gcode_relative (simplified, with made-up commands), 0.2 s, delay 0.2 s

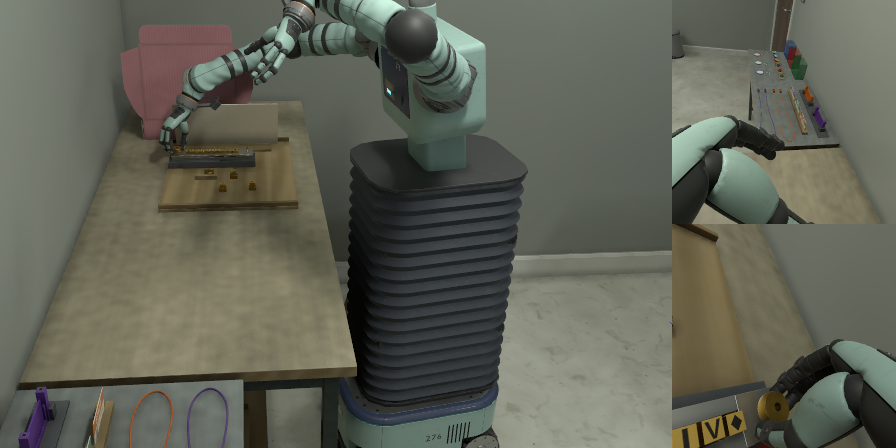R 606 -368 59, -1 -1 -100, 89 45 -1, 19, tips 12 23 104, 18 56 105, 3 54 105. L 484 234 458, 76 -17 -63, -2 -97 24, 81, tips 13 10 103, 18 -89 104, 3 -89 105. Base. Camera 718 1663 860, -24 -85 -46, -96 26 2

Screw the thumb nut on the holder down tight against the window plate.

T1 G91 G1 X0.8 Y-0.1 Z-0.4 A0.0 B0.2 C-19.8 S3.5
T1 M100 (index) -0.6 -1.0 0.4
T1 M100 (middle) -0.1 -0.9 0.5
